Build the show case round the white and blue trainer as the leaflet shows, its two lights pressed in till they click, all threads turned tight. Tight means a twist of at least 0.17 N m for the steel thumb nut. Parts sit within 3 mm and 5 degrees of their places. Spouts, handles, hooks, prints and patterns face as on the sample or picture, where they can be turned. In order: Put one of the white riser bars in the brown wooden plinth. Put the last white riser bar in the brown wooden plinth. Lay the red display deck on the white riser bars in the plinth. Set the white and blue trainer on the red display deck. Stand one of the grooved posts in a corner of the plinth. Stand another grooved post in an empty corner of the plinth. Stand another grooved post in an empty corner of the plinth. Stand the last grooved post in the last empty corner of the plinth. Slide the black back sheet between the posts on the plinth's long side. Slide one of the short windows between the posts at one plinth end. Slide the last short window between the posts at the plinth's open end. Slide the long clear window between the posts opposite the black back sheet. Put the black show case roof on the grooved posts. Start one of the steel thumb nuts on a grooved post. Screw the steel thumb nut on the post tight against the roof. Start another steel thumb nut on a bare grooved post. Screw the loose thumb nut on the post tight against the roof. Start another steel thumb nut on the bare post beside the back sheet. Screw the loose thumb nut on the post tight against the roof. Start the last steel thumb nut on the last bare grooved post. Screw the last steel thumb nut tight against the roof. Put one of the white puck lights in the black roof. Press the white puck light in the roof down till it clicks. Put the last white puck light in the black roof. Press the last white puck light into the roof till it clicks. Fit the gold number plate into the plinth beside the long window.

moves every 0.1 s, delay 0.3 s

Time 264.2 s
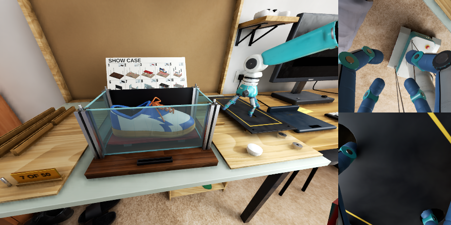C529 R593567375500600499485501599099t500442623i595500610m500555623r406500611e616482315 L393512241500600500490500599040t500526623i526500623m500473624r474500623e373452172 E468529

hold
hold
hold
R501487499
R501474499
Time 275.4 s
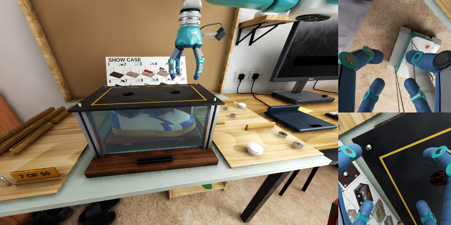C529 R520519349502600500414502450091t500445624i548500623m500549623r452500623e588473331 L393511241500600500490500599040t500526623i526500623m500473624r474500623e373452172 E468529

R544499527500482500500t500509500i488500500m500488500r512500500
R544499526500482500500t500512500i495500500m500489500r505500500
R545499526500481500500t500512500i495500500m500494500r505500500
R544501526500481500500t500513500m500496500r504500500
R543506526500482500500t500507498i488500497m500489497r512500497
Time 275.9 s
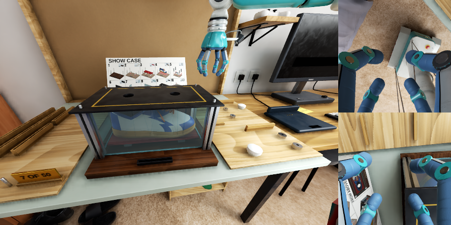C529 R544521364501600500436501423060t500459624i530500623m500532623r469500623e603471324 L393512241500600500490500599040t500526623i526500623m500473624r474500623e373452172 E468529

R542513525500484500500t500504500i498500500m500499500r502500500
R536522521500486500500t500502500
R529530517500488500500
R521535513500491500500e497511503
R514538509500494500500e496514502
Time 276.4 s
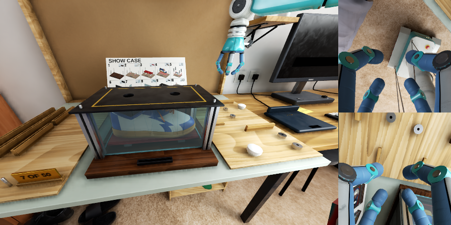C529 R568524379500600500465500406034t500474623i521500622m500521622r479500622e609471320 L393512241500600500490500599040t500526623i526500623m500473624r474500623e373452172 E468529

R508539505
R506541502500498500500
R503541500
R501539500
R500531500
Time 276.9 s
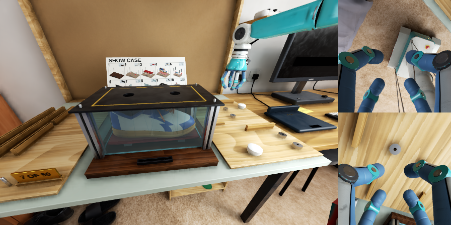C529 R578541386500600500479500402036t500475623i524500623m500525623r476500623e608478321 L393511241500600501490499599040t500526623i526500623m500473624r474500623e373452172 E468529

R500522499
R500510499
R500502499
hold
hold
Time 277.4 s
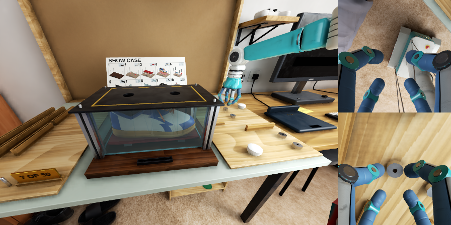C529 R579562387500600500480500402036t500475623i524500623m500525623r476500623e604488322 L393512241500600500490500599040t500526623i526500623m500473624r474500623e373452172 E468529

R501506499
R501514499
R501517499
R500514499
R500507499
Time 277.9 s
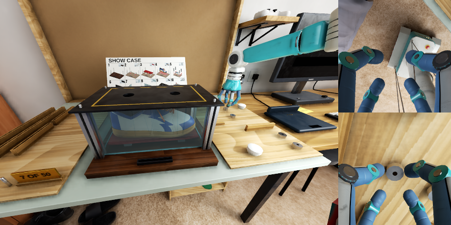C529 R579564387500600500480500402036t500475623i524500623m500525623r476500623e604489322 L393512241500600500490500599040t500526623i526500623m500473624r474500623e373452172 E468529

hold
hold
Rt500504500i496500500m500495500r504500500
Rt500505500i495500500r505500500
Rt500505500i495500500m500494500r505500500
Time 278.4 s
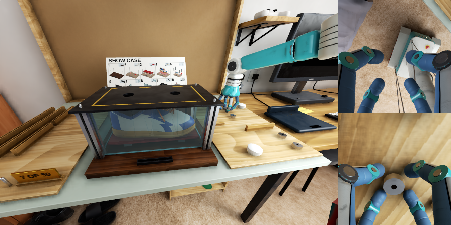C529 R579571386500600500480500402036t500475623i524500623m500525623r476500623e602493322 L393512241500600500490500599040t500526623i526500623m500473624r474500623e373452172 E468529

Rt500505500i495500500m500494500r505500500
Rt500505500i495500500m500494500r505500500
Rt500505500i495500500m500494500r506500500
Rt500501500i495500500m500499500r501500500
Rt500504498i494500498m500493497r507500497
